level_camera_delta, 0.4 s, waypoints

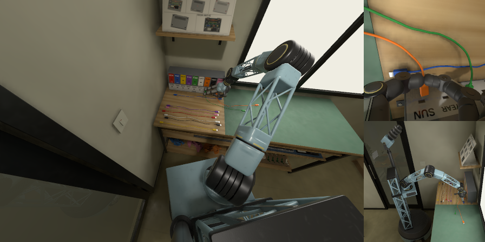R 331 809 860, -21 96 17, -96 -24 14, 0, tips 0 -12 158, 30 126 155, 0 8 161, -30 123 159. Base. Camera 1625, 0 82 58, 100 0 0

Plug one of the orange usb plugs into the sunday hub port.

R506503511501500506501t500508495i500500500m500486491r500502498 B500500500
